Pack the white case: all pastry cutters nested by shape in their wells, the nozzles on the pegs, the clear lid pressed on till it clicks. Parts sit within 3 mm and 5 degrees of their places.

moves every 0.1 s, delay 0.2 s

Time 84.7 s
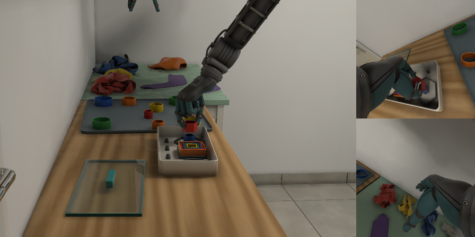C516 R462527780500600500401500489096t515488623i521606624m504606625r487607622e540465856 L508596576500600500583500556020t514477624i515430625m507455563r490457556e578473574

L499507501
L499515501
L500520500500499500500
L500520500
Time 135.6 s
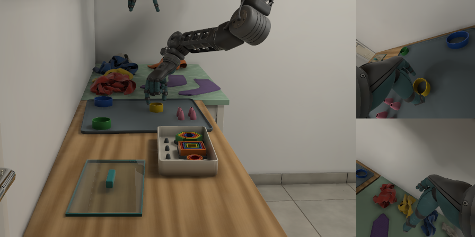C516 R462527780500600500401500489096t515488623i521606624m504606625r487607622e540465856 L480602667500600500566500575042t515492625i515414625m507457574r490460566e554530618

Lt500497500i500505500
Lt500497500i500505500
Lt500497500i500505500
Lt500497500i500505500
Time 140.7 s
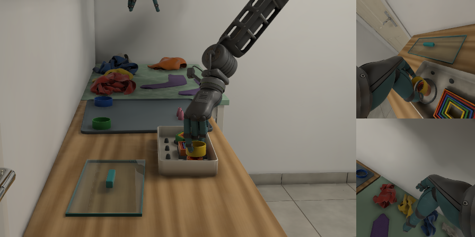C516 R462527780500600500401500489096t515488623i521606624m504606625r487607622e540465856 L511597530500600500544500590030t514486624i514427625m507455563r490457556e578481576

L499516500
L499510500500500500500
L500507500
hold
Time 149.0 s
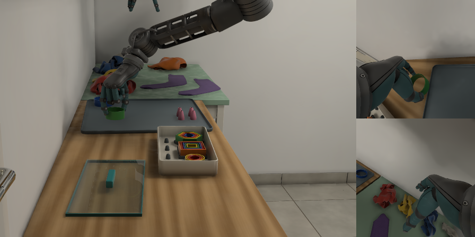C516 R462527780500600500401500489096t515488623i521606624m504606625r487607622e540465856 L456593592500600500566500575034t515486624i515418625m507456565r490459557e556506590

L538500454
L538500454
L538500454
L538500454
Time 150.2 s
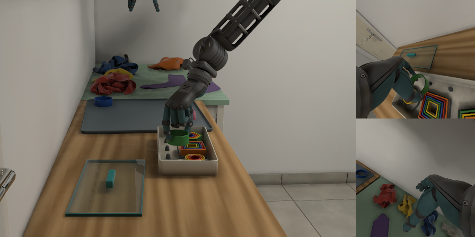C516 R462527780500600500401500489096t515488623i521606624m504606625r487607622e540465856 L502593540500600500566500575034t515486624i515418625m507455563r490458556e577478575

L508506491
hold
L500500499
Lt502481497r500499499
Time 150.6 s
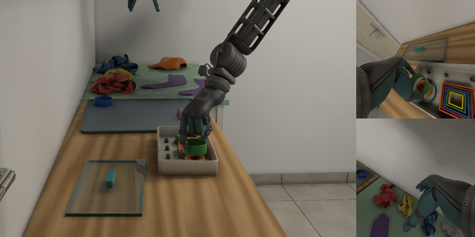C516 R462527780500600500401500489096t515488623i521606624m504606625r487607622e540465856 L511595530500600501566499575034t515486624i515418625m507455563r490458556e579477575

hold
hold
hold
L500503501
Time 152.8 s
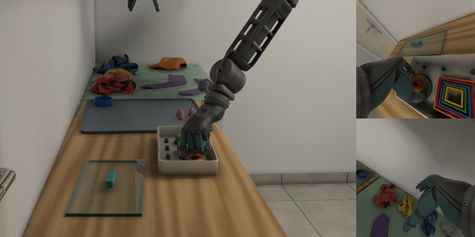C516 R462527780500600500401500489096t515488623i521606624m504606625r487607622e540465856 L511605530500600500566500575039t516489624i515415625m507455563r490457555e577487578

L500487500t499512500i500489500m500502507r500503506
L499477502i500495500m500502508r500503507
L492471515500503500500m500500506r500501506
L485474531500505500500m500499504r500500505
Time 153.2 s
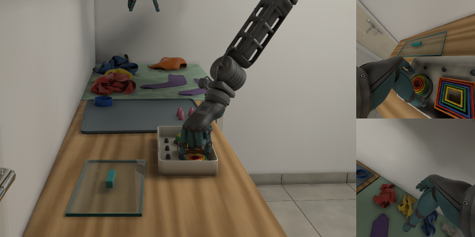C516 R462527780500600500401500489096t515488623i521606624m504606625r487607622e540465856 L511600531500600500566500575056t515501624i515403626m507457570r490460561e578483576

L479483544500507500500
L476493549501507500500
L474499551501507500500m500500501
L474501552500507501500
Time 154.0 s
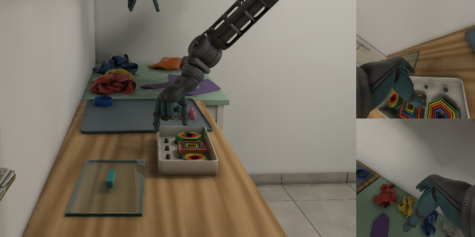C516 R462527780500600500401500489096t515488623i521606624m504606625r487607622e540465856 L492593566500600500579500561056t515502624i515405626m506456574r490460566e577481576

L474501551501507500500
L474500551501507501500
L474500551500507501500
L475500552500508500500
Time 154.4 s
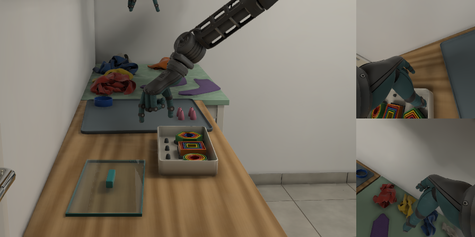C516 R462527780500600500401500489096t515488623i521606624m504606625r487607622e540465856 L482593584500600500584500554056t515502624i515405626m506456574r490460566e574488578

L474500551500508500500
L474499550500507500500e480524516
L475500551500507500500e478524518
L474500551500507500500e477523520
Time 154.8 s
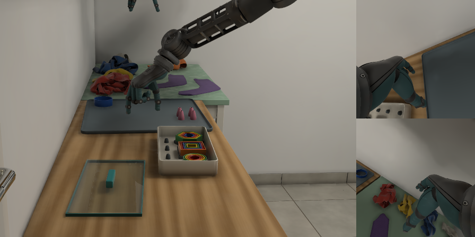C516 R462527780500600500401500489096t515488623i521606624m504606625r487607622e540465856 L470593607500600500590500544056t515502624i515405626m506456574r490460566e566502585

L475500551500507500500e477523522
L474499551500507501500e476522524
L475500551500507501500e475520526
L475500551500507500500
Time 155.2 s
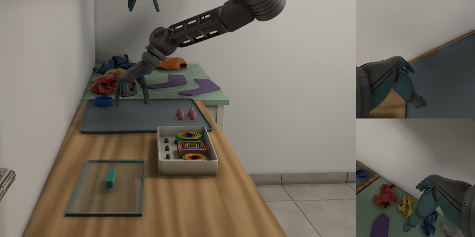C516 R462527780500600500401500489096t515488623i521606624m504606625r487607622e540465856 L461593625500600500593500536056t515502624i515405626m506456574r490460566e559509591

L474500551500508500500
L474500551500507500500
L475500551500507500500
L475499552500507500500
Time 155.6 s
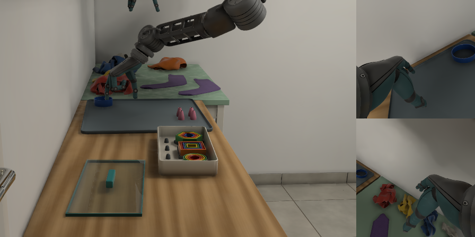C516 R462527780500600500401500489096t515488623i521606624m504606625r487607622e540465856 L448593648500600500597500525056t515502624i515405626m506456574r490460566e545518605

L475499551500507501500e471506535
L474500551500507501500e471503536
L474502550500507501500e472501539
L476506548500507500500
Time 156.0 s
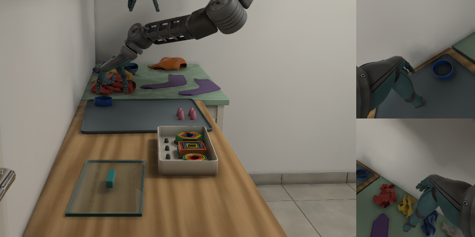C516 R462527780500600500401500489096t515488623i521606624m504606625r487607622e540465856 L439593666500600500599500517056t515502624i515405626m506456574r490460566e536521616

L483513536500506500500
L490517521500505500500
L496513507
L499505501
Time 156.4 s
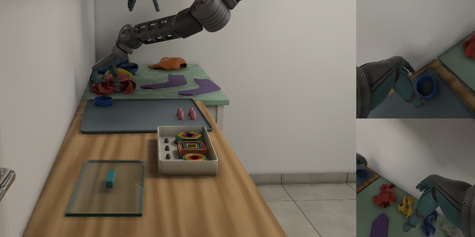C516 R462527780500600500401500489096t515488623i521606624m504606625r487607622e540465856 L429598684501600500600500507056t515502624i515405626m506456574r490460566e524521634

hold
hold
L500505501t500499500
L500509503t500494501i500505501m500500499r500500499
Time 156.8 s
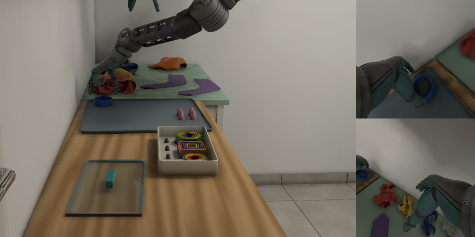C516 R462527780500600500401500489096t515488623i521606624m504606625r487607622e540465856 L429599684500600500600500506056t515502624i515405626m506456574r490460566e524521635

L500512503t500499500i500499500m499500500r500500501
L500513501t500501500i500500499
L500512499i500498499r500500501
L500509500
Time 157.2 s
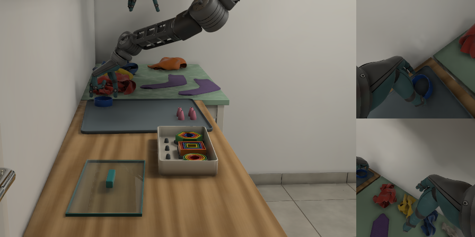C516 R462527780500600500401500489096t515488623i521606624m504606625r487607622e540465856 L429603685500600500600500506053t515499625i515406626m506456574r490460566e524522637

Lm501500500
L500502500
hold
hold
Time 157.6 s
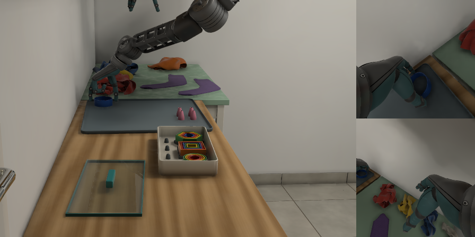C516 R462527780500600500401500489096t515488623i521606624m504606625r487607622e540465856 L429606685500600500600500506055t515501625i515405625m506456574r490460567e524522640

Lt500496500i500506500
hold
Lt500496500i500506500
Lt500496500i500506500
Lt500496500i500506500
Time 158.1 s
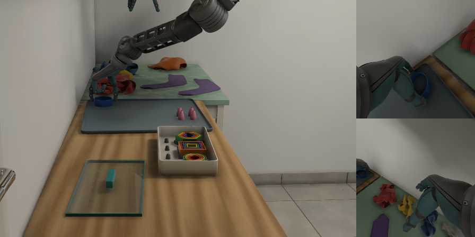C516 R462527780500600500401500489096t515488623i521606624m504606625r487607622e540465856 L429606685500600500600500506049t515498625i515410625m507456574r490460567e524522640

Lt500496500i500506500
Lr500500499
Lt500489500i500511500m500500497r500500497
Lt501481500i501518499
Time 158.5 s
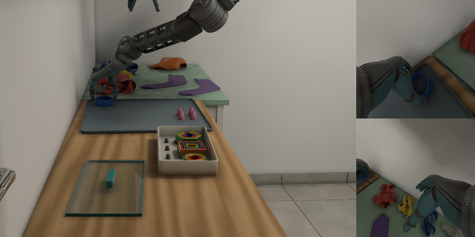C516 R462527780500600500401500489096t515488623i521606624m504606625r487607622e540465856 L429606685500600500600500506045t515496624i515415625m507456574r490460566e524522640

Lt501480499i501518498m500500497r500500497
L500498500t501479499i502519498m500500497r500500497
L500488500i502519498m500500497r500500497
L501477497m500500497r500500497
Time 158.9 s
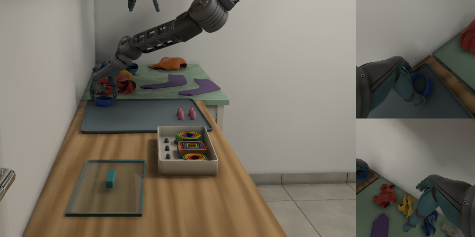C516 R462527780500600500401500489096t515488623i521606624m504606625r487607622e540465856 L429606685500600500600500506042t515494625i515417625m507456571r490460563e524522640

L506469486500497500500m500500497r500500497
L513469474500493500500e512497463
L520480461500491500500m500500497r500499497e518498458
L524492452500491500500e524498459
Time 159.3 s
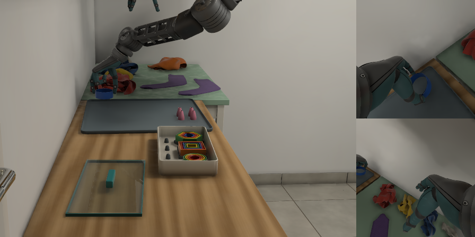C516 R462527780500600500401500489096t515488623i521606624m504606625r487607622e540465856 L431595680500600500599500511042t515493625i516417625m507456567r490460559e527521630

L525499448501490499500m500500497e528498461
L526501448500490499500m500499498r500499499e528496464
L525501449500490500500e528495465
L526501449500490500500e528492467
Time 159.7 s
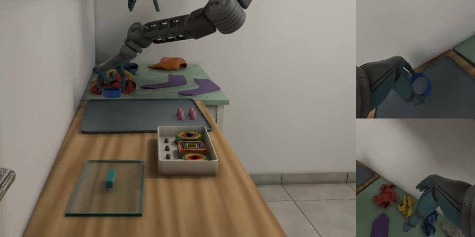C516 R462527780500600500401500489096t515488623i521606624m504606625r487607622e540465856 L442592660500600500597500524042t515493625i516417625m507456564r490459557e538520614

L526500448500490499500t502481499i501519498r500499499
L525500448500491499500
L525501448500491500500
L525501449500490500500
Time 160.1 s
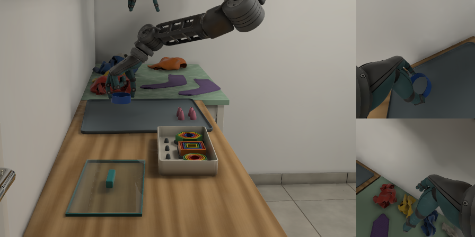C516 R462527780500600500401500489096t515488623i521606624m504606625r487607622e540465856 L453592639500600500593500537042t515493625i515417625m507455563r490457556e550516601

L525500449500490500500e523481474
L525500449500490500500e522478475
L526500448500490499500
L526501448500490499500
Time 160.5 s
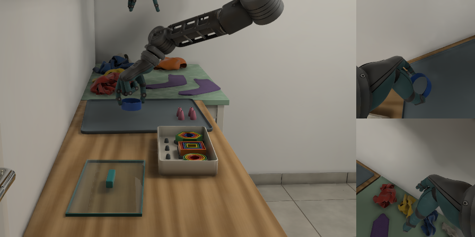C516 R462527780500600500401500489096t515488623i521606624m504606625r487607622e540465856 L464592619499600500587501550042t515493625i515417625m507455563r490457555e560509591

L525501449500491499500
L525500448500491500500
L525500448500490500500
L526500448499490500500
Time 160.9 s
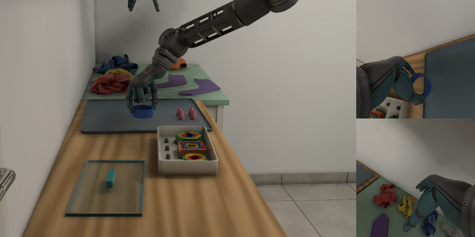C516 R462527780500600500401500489096t515488623i521606624m504606625r487607622e540465856 L473593601500600500581500559042t515493625i515417625m507455563r490457555e567502585

L525500449499490500500
L526500448500490499500
L526500448500490499500
L526500448500491500500
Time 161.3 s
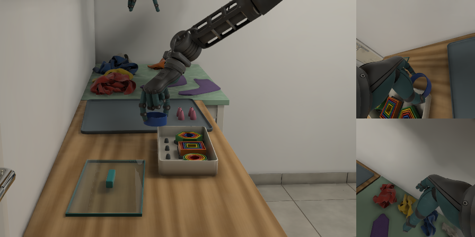C516 R462527780500600500401500489096t515488623i521606624m504606625r487607622e540465856 L484592580500600500571500570042t515493625i515417625m507455563r490457555e574492579

L526501449500491500500
L525500448500490500500
L525500448500490500500
L525500448499490500500
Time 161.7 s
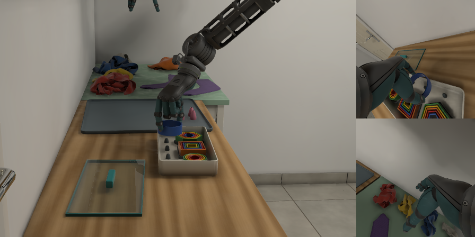C516 R462527780500600500401500489096t515488623i521606624m504606625r487607622e540465856 L497593557500600500560500580042t515493625i515417625m507455563r490457555e578481576

L526501449499490499500
L524502451500491500500
L519505462500493500500
L513508476500495500500
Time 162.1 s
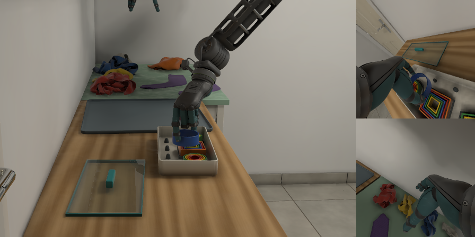C516 R462527780500600500401500489096t515488623i521606624m504606625r487607622e540465856 L507593536500600500549500587042t515493625i515417625m507455563r490457555e579478575

L505507490e497505501
L501503497499499500500
L499499499
hold
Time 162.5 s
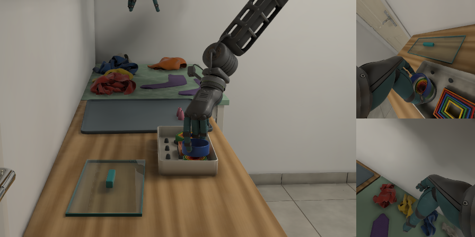C516 R462527780500600500401500489096t515488623i521606624m504606625r487607622e540465856 L511595530500600500545500590042t515493625i515417625m507455563r490457555e578479575

hold
hold
hold
L500504500
L500508500
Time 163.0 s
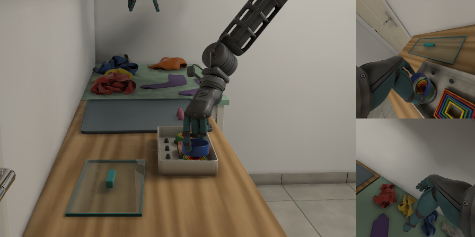C516 R462527780500600500401500489096t515488623i521606624m504606625r487607622e540465856 L511595530500600500544500590042t515493625i515417625m507455563r490457555e578479575

L500515500
L500520500
L500520500
L500516500
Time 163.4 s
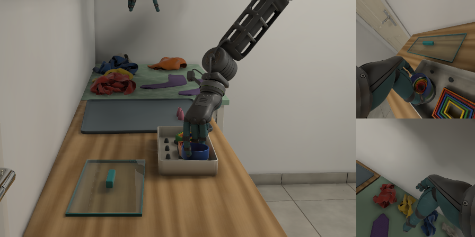C516 R462527780500600500401500489096t515488623i521606624m504606625r487607622e540465856 L511599530500600500544500590042t515493625i515417625m507455563r490457555e578482576

L500510500500500500500
L500506500
hold
L500502500
